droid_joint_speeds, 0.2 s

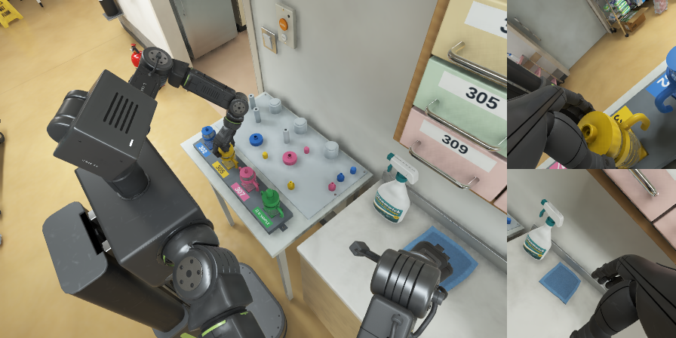R joints -64 75 92 125 87 -81 21, 376 -427 389, 0 0 -100, 100 0 0, 81, tips 13 -10 103, 18 89 104, 3 90 105, -11 90 102, -24 88 86. L joints 96 52 -132 99 114 -81 -144, 364 299 104, 0 0 -100, 100 0 0, 51, tips 12 -6 105, 20 -70 106, 5 -70 105, -8 -36 47, -18 -35 43. Torso joints 843. Base. Camera 101 -452 1009, 26 54 -80, 79 -60 -15

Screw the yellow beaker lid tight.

[0.00, 0.00, 0.00, -0.01, 0.00, 0.00, -0.01, 0.00, 0.000, 0.000, 0.000, 0.000, 0.000, 0.000, 0.000, 0.000, 0.000, 0.000, 0.000, 0.000, 0.000, 0.000, 0.000, 0.00, -0.01, 0.00, 0.00, 0.01, 0.00, 0.01, 0.56, 0.000, 0.000, 0.000, 0.000, 0.000, 0.000, 0.000, 0.000, 0.000, 0.000, 0.000, 0.000, 0.000, 0.000, 0.000, 0.000, 0.000, 0.000, 0.00]
